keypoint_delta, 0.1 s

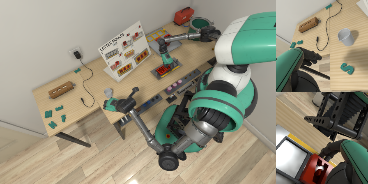R 235 881 726, 1 100 0, 58 -1 -82, 58, tips 17 9 125, 24 82 125, 7 81 124, -10 42 56, -22 42 51. L -136 742 300, 0 100 0, 86 0 -51, 96, tips 15 12 123, 21 -106 124, 4 -106 125, -13 -107 122, -28 -104 102. Base. Camera 1713, -1 88 48, 100 1 0

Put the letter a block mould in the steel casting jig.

R500503499496499506502500497t500496500i500504500m500505501r500501500l501499501 L500500500 B500500500
